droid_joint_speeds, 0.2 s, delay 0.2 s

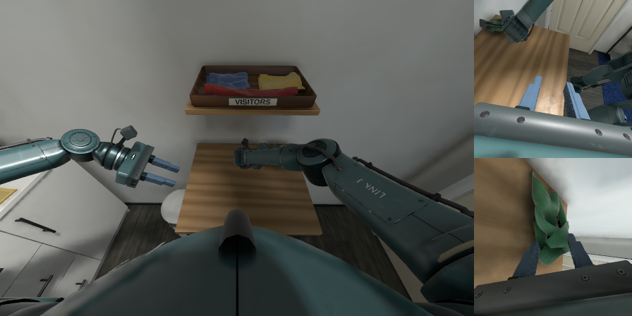R joints 70 -5 -126 41 -136 81 39, 616 -165 49, 50 -70 -50, 28 -41 86, 47. L joints 75 77 -93 115 135 -49 -77, 374 185 226, 1 -82 -57, -100 -1 1, 39. Torso joints 431. Base. Head 0 48. Camera 108 0 597, 67 0 -74, 0 -100 0

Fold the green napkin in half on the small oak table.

[-0.01, 0.03, -0.01, -0.08, 0.00, -0.09, -0.05, 0.57, 0.00, 0.00, 0.00, 0.00, 0.00, 0.00, 0.00, 0.65, 0.000, 0.000, 0.000, 0.00, 0.00, 0.00]
